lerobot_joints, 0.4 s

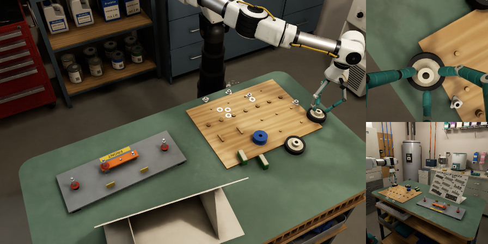R joints 88 -13 -99 33 -91 89 15, 616 148 60, 0 -15 -99, -85 -52 8, 42, tips 0 -27 199, 24 14 199, -24 14 200. Torso joints 396. Base. Camera 1295 -774 1066, -62 28 -73, 44 90 -2
{"j1.pos": 87.7, "j2.pos": -13.0, "j3.pos": -99.1, "j4.pos": 33.2, "j5.pos": -91.0, "j6.pos": 89.0, "j7.pos": 15.0, "grip.pos": 24, "thumb_x.pos": 0.0, "thumb_y.pos": -27.4, "thumb_z.pos": 199.4, "index_x.pos": 23.7, "index_y.pos": 13.8, "index_z.pos": 199.4, "middle_x.pos": -23.7, "middle_y.pos": 13.9, "middle_z.pos": 199.5, "t1.pos": 396.0, "forward.pos": 0.0, "left.pos": 0.0, "turn_left.pos": 0.0}

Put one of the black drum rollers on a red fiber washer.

{"j1.pos": 86.2, "j2.pos": -12.7, "j3.pos": -99.7, "j4.pos": 33.2, "j5.pos": -91.6, "j6.pos": 87.6, "j7.pos": 14.9, "grip.pos": 24, "thumb_x.pos": 0.0, "thumb_y.pos": -27.5, "thumb_z.pos": 199.4, "index_x.pos": 24.0, "index_y.pos": 13.4, "index_z.pos": 199.8, "middle_x.pos": -23.4, "middle_y.pos": 13.2, "middle_z.pos": 199.9, "t1.pos": 396.0, "forward.pos": 0.0, "left.pos": 0.0, "turn_left.pos": 0.0}
